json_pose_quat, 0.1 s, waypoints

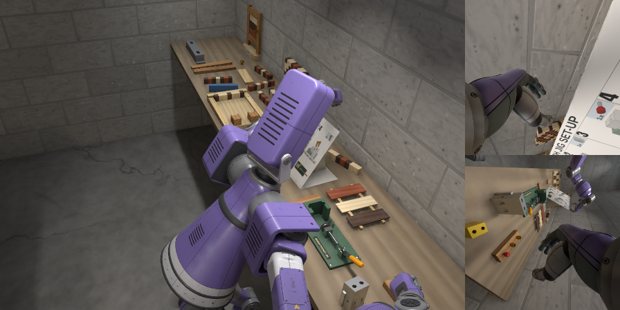R 389 -372 1025, 79 0 -62, -1 100 0, 44, tips 15 17 125, 24 76 125, 6 76 125, -10 40 66. L 588 500 1118, 8 74 -67, -100 10 -2, 50, tips 15 -14 124, 24 -79 125, 6 -79 125, -10 -40 66. Base. Camera -288 -817 1966, 26 76 -59, 95 -32 0
{"right": {"position": [0.389, -0.372, 1.025], "rotation": [0.439, -0.003, 0.899, 0.000], "gripper": 0.044, "thumb": [0.015, 0.017, 0.125], "index": [0.024, 0.076, 0.125], "middle": [0.006, 0.076, 0.125], "ring": [-0.010, 0.040, 0.066]}, "left": {"position": [0.588, 0.500, 1.118], "rotation": [0.305, -0.616, 0.675, 0.266], "gripper": 0.050, "thumb": [0.015, -0.014, 0.124], "index": [0.024, -0.079, 0.125], "middle": [0.006, -0.079, 0.125], "ring": [-0.010, -0.040, 0.066]}, "base": [0.000, 0.000, 0.000]}

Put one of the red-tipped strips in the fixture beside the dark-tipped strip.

{"right": {"position": [0.389, -0.373, 1.025], "index": [0.024, 0.075, 0.125], "ring": [-0.010, 0.040, 0.065]}, "left": {"position": [0.588, 0.499, 1.118], "index": [0.024, -0.079, 0.126], "ring": [-0.009, -0.040, 0.066]}, "base": [0.005, -0.021, 0.000]}
